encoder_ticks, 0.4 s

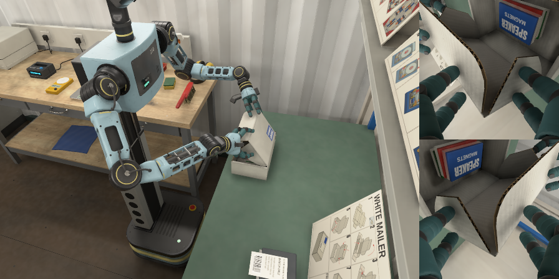R joints 33 42 -61 104 54 -25 -34, 510 -13 1038, 49 72 -48, -13 61 78, 79, tips 18 -47 131, 19 48 131, -19 47 131, -19 -48 131. L joints 0 29 -4 102 78 -59 -84, 510 170 1039, 48 -73 -48, 14 61 -78, 67, tips 19 42 131, 19 -42 131, -19 -37 131, -19 38 131. Torso joints 874. Base. Camera 660 -866 1846, -26 69 -67, 95 29 -6
2419,2525,1355,3236,2666,1761,1666,79,18,-47,131,19,48,131,-19,47,131,-19,-48,131,2052,2381,2001,3211,2934,1377,1092,67,19,42,131,19,-42,131,-19,-37,131,-19,38,131,874,0,0,2048

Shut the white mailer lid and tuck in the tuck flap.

2328,2526,1386,3257,2525,1832,1678,79,19,-46,131,19,48,131,-19,47,131,-19,-48,131,1980,2356,2030,3220,2974,1435,950,65,19,42,131,19,-39,131,-19,-40,131,-19,41,131,874,0,0,2048
